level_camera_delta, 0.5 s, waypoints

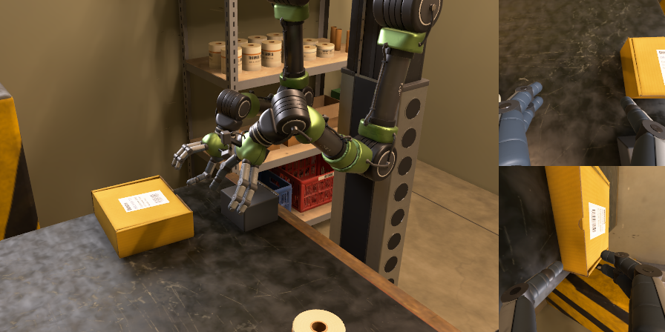R -181 665 1319, -75 50 -44, -43 -87 -25, 55, tips 0 -37 146, 12 36 147, -12 36 147. L -52 570 1020, -48 82 -31, -42 10 90, 116, tips 0 67 146, 12 -66 147, -12 -66 147. Base. Camera 1612, 0 44 90, 100 0 0

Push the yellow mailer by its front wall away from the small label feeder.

R547478553491500516516t500492500i500508500m500508500 L500500500500500500499t500500500i500500500m500500500
